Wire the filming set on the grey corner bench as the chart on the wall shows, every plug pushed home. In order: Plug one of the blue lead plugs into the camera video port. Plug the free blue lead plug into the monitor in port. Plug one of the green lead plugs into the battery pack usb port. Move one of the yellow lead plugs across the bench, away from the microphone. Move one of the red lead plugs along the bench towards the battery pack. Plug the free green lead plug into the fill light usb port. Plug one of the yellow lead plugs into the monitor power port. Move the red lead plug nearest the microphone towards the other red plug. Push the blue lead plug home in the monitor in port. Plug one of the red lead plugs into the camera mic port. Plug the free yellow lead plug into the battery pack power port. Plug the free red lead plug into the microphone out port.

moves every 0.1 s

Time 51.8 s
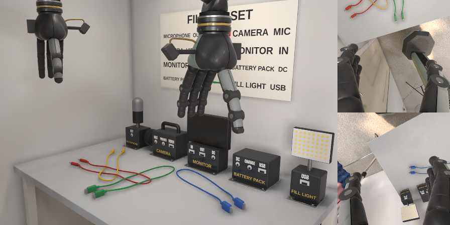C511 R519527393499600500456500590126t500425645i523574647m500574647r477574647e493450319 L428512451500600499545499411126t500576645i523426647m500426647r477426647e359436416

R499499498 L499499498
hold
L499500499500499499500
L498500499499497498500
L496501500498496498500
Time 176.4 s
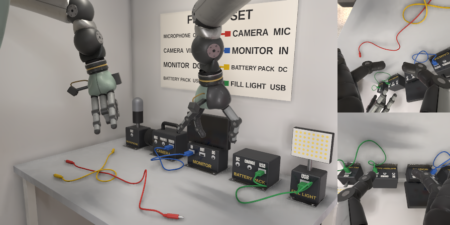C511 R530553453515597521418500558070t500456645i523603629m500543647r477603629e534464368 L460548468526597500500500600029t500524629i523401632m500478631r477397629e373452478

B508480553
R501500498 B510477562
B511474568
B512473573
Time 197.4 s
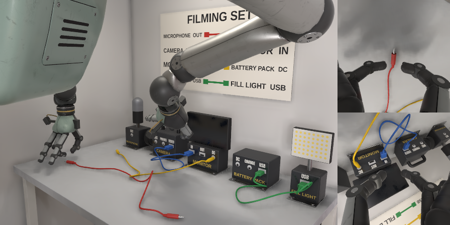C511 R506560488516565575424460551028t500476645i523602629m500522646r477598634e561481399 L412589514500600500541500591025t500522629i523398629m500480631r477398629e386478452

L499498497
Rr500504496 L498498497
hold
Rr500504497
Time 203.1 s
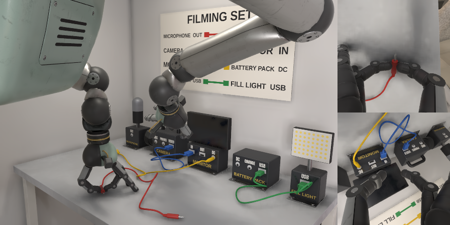C511 R506560487516564575424460551028t500476645i523602629m500522646r477603629e561481399 L454595454503600502408504461007t500514629i523412640m500490631r477419643e386490449

L500506499498500503500t500501500i500503502m500500499
Lt500503499m500498499
Lt500508500i500499499m500492499r500494498
L499504499t500510500i500495496m500489500r500487493
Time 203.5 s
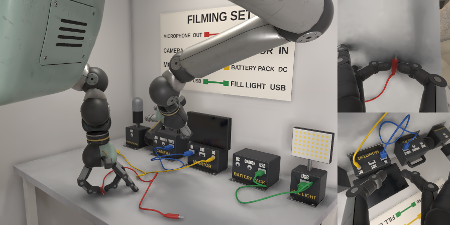C511 R506560487516564575424460551028t500476645i523602629m500522646r477603629e561481399 L454596454504600503408504461012t500517628i523412641m500487630r477419643e386490449

L499499499t500506501i500487491m500492501r500485492
L500492499i500490493r500489493
L501483499i500487489r500486488
L499479498i500494495r500492493
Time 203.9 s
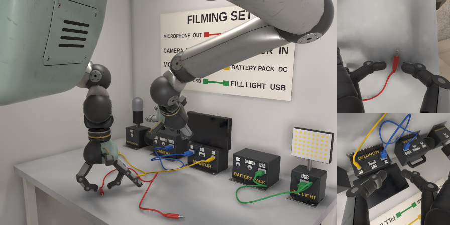C511 R507560488516565575424460551028t500476645i523602629m500522646r477603629e561481399 L454594454501600501408502461026t500523629i523401633m500479631r477405635e387488450

L498485498
hold
hold
hold
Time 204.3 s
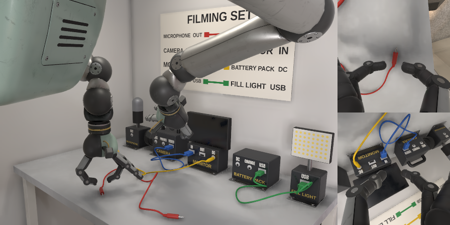C511 R506560487516564575424460551028t500476645i523602629m500522646r477603629e561481399 L454589454500600501408501461026t500523629i523397629m500479631r477397629e387486450

hold
hold
R499505504495499493500t500497500m500503500 L496480501e498484504
R499512509489499487500 L493462502500502500500e495464508
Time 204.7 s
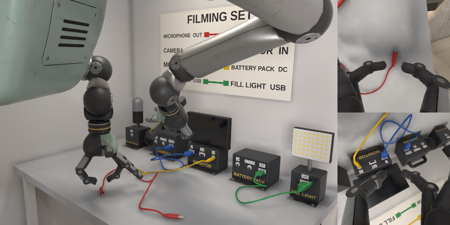C511 R507561488518566573422464551028t500476645i523602629m500522646r477603629e559482401 L454586454500600500408500461026t500523629i523397629m500479631r477397629e386484451

R498514511487500485500 L491460502501507500500e493463507
R499514510488500485500 L490468499502513500500
R500513509489499487500 L491473495504521499500
R502513507492500490500 L491479491504526499500
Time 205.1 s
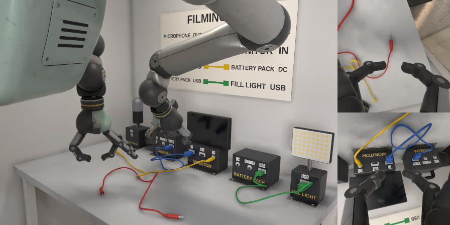C511 R507568493531573561417491554033t500474645i523602629m500525646r477603629e545485411 L450571455502600504402503480026t500523629i523397629m500479631r477397629e381471453

R504513507495500493500 L491482490505529499500
R505514507496500496500 L491483490505530499500
R505515507498500498500 L491483490505530499500e482485499
R505514506 L491483490505529498500e481484498
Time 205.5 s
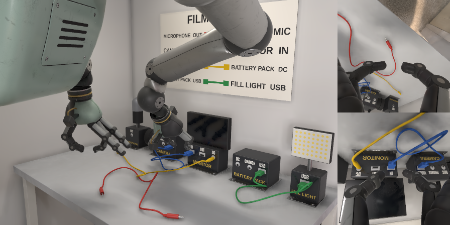C511 R509575496537574556416500555033t500474645i523602629m500525646r477603629e539488414 L447564451508599510403505525026t500523629i523397629m500479631r477397629e373464453

R503508503 L491484490505529499500
L491484490505530499500
L491483490505530499500
L491483490505529498500
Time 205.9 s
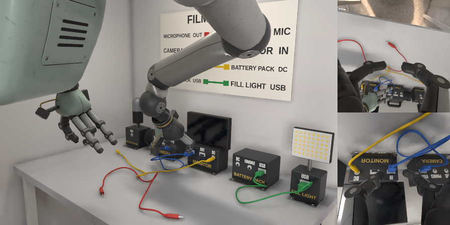C511 R510577497537574556416500555033t500474645i523602629m500525646r477603629e538488414 L443557447516598513424504565026t500523629i523397629m500479631r477397629e364459451

L491483491505530498500
L492485491504528499500
L495491494503517500500
L499497497
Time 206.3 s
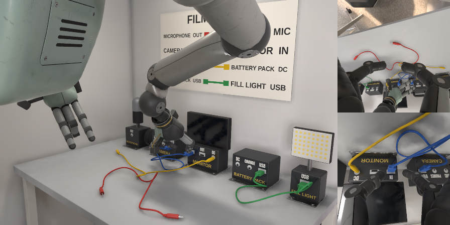C511 R510577497537574556416500555033t500474645i523602629m500525646r477603629e538488414 L440551445523597512453500588026t500523629i523397629m500479631r477397629e355456449

R501499499
hold
hold
hold
hold
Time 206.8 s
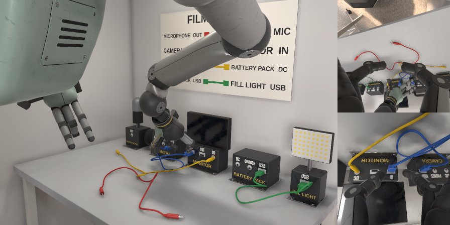C511 R510577497537574556416500555033t500474645i523602629m500525646r477603629e538488414 L440551445522597512453500588026t500523629i523397629m500479631r477397629e355456449

R500498498
L500499499
hold
hold
R503506504
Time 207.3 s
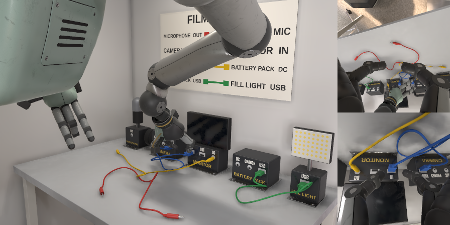C511 R510577497537574556416500555033t500474645i523602629m500525646r477603629e539488414 L440551445522597512453500588026t500523629i523397629m500479631r477397629e355456449

R507512509
R508512509
R507508507t500502500m500499500
R505506504t500505500m500495500
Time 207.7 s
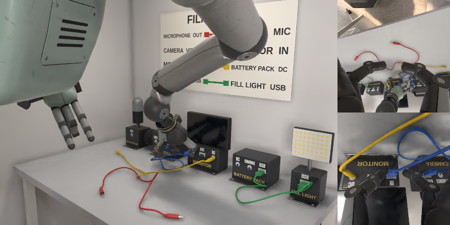C511 R513582501537574556416500555033t500474645i523602629m500525646r477603629e537490414 L440551445522597512453500588026t500523629i523397629m500479631r477397629e355456449

R503503502
R501501500t500505500m500495500
Rt500505500m500495500
Rt500505500m500495500
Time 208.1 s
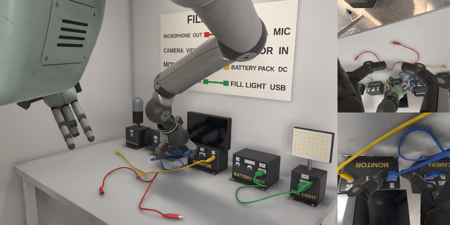C511 R514583502537574556416500555023t500479645i523602629m500520646r477603629e537490414 L440551445522597512453500588026t500523629i523397629m500479631r477397629e355456449

Rt500505500m500495500
Rt500503500m500495500
Rt500505498i500499501m500492497r500499501
R501499500t500515493i500495504m500477489r500495505
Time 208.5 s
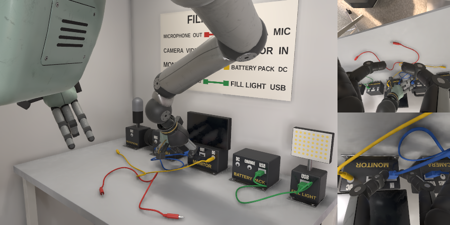C511 R514583502537574556416500555016t500482645i523602630m500516647r477603629e537490414 L440551445522597512453500588026t500523629i523397629m500479631r477397629e355456449

Rt500524487i500494505m500465479r500494505
Rt500526486i500494505m500463477r500494505
Ri500494505m500463477r500494505
Rt500525488i500494505r500494505
